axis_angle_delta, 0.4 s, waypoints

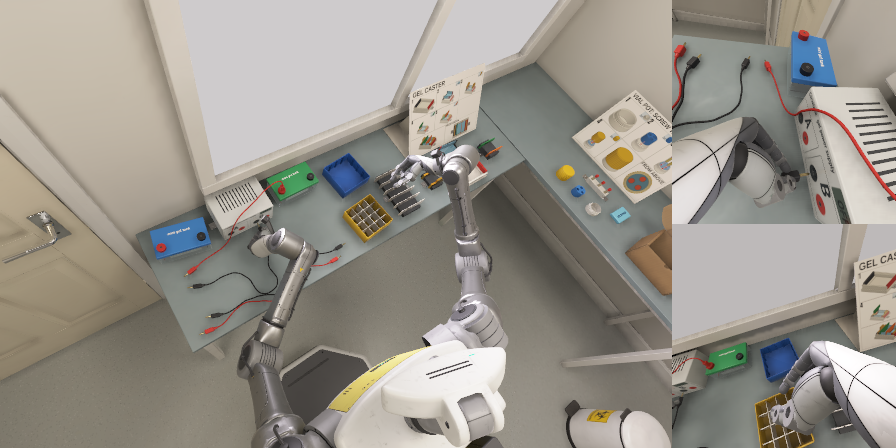R 556 -462 1025, -1 72 -70, 83 -39 -41, 10, tips 15 32 134, 16 69 135, 7 47 80, -11 43 72. L 682 -30 823, 62 -43 -65, 4 -82 57, 0, tips 17 -39 133, 18 -61 135, 7 -48 68, -11 -46 60. Base. Camera 238 218 2029, 25 -37 -89, -54 -82 18

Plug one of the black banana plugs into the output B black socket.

right position: 0.0 0.0 0.0; thumb: -0.1 0.0 0.0; index: 0.0 0.1 0.0; middle: 0.0 0.0 0.1; ring: 0.0 0.0 0.0
left position: 1.6 0.0 0.1; rotation: 0.38 0.67 0.64 0.3; thumb: 0.5 -3.5 -1.7; index: 0.7 3.4 -2.0; middle: 0.0 0.0 0.0; ring: 0.0 0.0 0.0
base: 0.0 0.0 0.0
